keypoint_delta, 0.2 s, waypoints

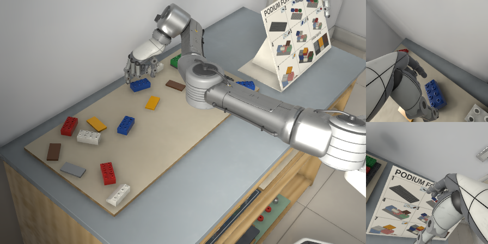R 492 680 1389, 0 100 0, -54 0 84, 104, tips 9 -10 133, 25 112 135, 7 113 135, -11 113 131. L -64 923 1257, 0 100 0, 84 0 54, 50, tips 11 -5 134, 16 -96 136, 7 -47 80, -11 -44 71. Base. Camera 979, 6 66 75, 100 -9 0

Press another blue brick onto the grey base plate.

R500500500 L500515500t500500500i500500500m500500499r500500500 B500500500
